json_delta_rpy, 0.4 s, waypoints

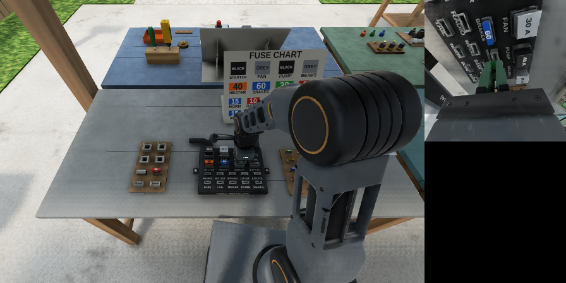R 398 128 87, 0 0 -100, 99 13 0, 8. Base. Head 8 54. Camera 13 177 703, 58 8 -81, 14 -99 0

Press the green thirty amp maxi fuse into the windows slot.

{"arm": {"position": {"x": 1.4, "y": 0.8, "z": -10.6}, "rotation": {"roll": 0.0, "pitch": 0.0, "yaw": 0.5}, "grip": 0.00}, "base": {"forward": 0.1, "left": 0.0, "turn_left": 0.0}, "head": {"pan": -0.1, "tilt": 0.0}}
